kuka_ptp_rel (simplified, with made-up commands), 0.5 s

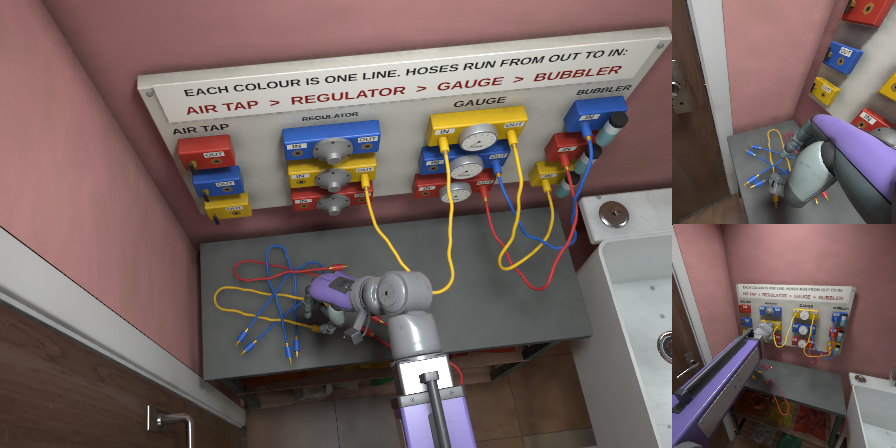R joints 4 95 27 38 -78 -32, 592 101 228, -24 31 -92, 83 55 -3, 9, tips 15 27 122, 15 67 122, 7 36 87, -9 31 78, -18 32 70. Torso joints 686. Base. Camera 327 128 1277, 38 -9 -92, -24 -97 0

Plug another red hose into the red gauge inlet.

PTP_REL {A1 -1.48, A2 -4.78, A3 1.4, A4 1.55, A5 0.26, A6 -21.89}
GRIP(9.2)
